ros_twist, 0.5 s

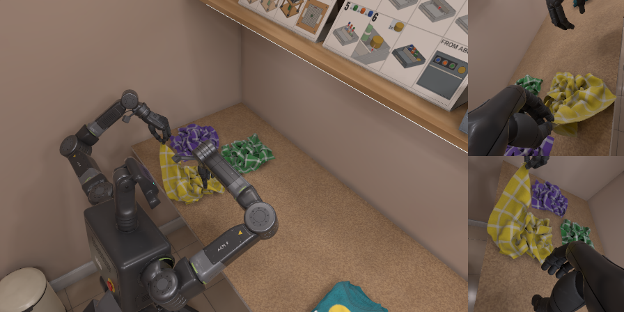R 402 103 203, -8 -12 -99, 56 81 -14, 42, tips 15 19 124, 21 75 125, 4 75 125, -12 76 122, -28 78 109. L 391 423 207, 2 -1 -100, -66 75 -2, 0, tips 14 -47 122, 22 -58 126, 4 -55 124, -12 -52 122, -27 -53 109. Base. Camera -125 -786 1239, 45 60 -66, 79 -62 -2

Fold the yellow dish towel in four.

right_twist: {linear: {x: 0.000, y: 0.000, z: 0.000}, angular: {x: 0.00, y: 0.00, z: 0.00}}
right_gripper: {position: 0.042}
right_thumb: {thumb_x: 0.000, thumb_y: 0.000, thumb_z: 0.000}
right_index: {index_x: 0.000, index_y: 0.000, index_z: 0.000}
right_middle: {middle_x: 0.000, middle_y: 0.000, middle_z: 0.000}
right_ring: {ring_x: 0.000, ring_y: 0.000, ring_z: 0.000}
right_little: {little_x: 0.000, little_y: 0.000, little_z: 0.000}
left_twist: {linear: {x: 0.019, y: 0.000, z: 0.148}, angular: {x: -0.05, y: -0.06, z: 0.38}}
left_gripper: {position: 0.000}
left_thumb: {thumb_x: 0.000, thumb_y: 0.000, thumb_z: 0.000}
left_index: {index_x: 0.000, index_y: 0.000, index_z: 0.000}
left_middle: {middle_x: 0.000, middle_y: 0.000, middle_z: 0.000}
left_ring: {ring_x: 0.000, ring_y: 0.000, ring_z: 0.000}
left_little: {little_x: 0.000, little_y: 0.000, little_z: 0.000}
cmd_vel: {linear: {x: 0.000, y: 0.000}, angular: {z: 0.000}}
